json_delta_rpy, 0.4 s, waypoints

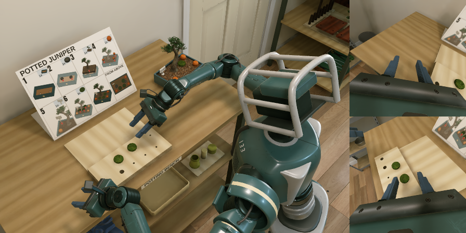R 523 44 919, 45 61 -65, 80 -60 0, 50. L 528 371 925, 84 7 -53, 8 -100 0, 45. Base. Camera -12 762 1957, 31 -60 -74, -89 -46 0

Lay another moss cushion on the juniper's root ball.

{"right": {"position": {"x": 9.8, "y": 96.1, "z": -22.9}, "rotation": {"roll": -2.0, "pitch": 1.2, "yaw": -1.1}}, "left": {"position": {"x": 0.3, "y": 0.0, "z": 0.1}}, "base": {"forward": 0.0, "left": -0.2, "turn_left": 0.0}}
